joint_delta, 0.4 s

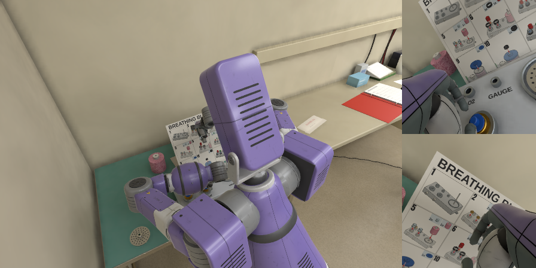R joints 109 49 -82 116 55 -94 84, 518 -179 211, -1 0 -100, 94 -34 -1, 13, tips 17 27 107, 17 67 107, 7 44 74, -10 40 66. L joints 97 12 -99 126 36 -104 111, 368 -56 89, 3 0 -100, -100 -1 -3, 12, tips 17 -27 106, 17 -66 108, 6 -43 73, -10 -40 65. Torso joints 470. Base. Camera -171 349 910, 63 -48 -61, -64 -76 -7

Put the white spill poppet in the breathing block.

R499499499500499500501499t500499501i500500500m500500500r500500499 L635561532542636540492499t500500500i500501500m500500501r500500500
